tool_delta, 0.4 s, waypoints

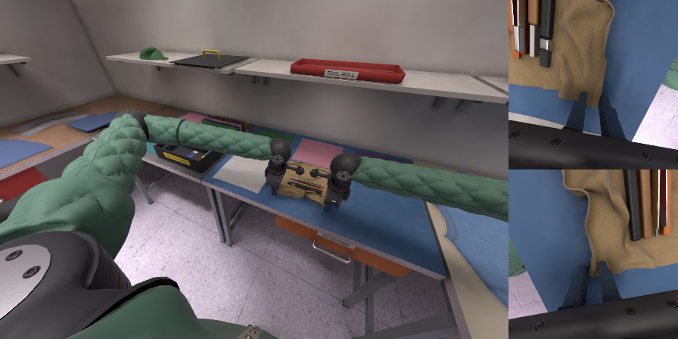R 283 541 406, 3 100 6, 43 -7 90, 19. L 89 542 490, 3 100 6, -43 7 -90, 20. Base. Camera 1316, 0 66 76, 100 0 0

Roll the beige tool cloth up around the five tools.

R500500502 L500501502 B500500500
